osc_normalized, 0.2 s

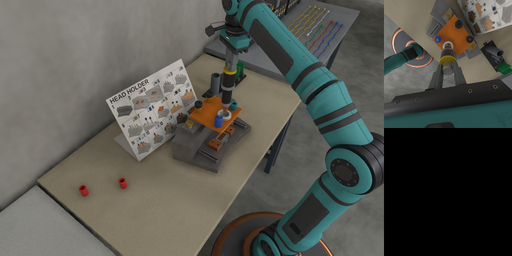R 509 74 423, 0 0 -100, 100 6 0, 23. Base. Camera -211 488 949, 65 -24 -72, -35 -94 1

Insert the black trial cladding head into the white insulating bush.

[-0.004, 0.005, -0.054, 0.000, 0.000, 0.000, 1.00, 0.000, 0.000, 0.000]
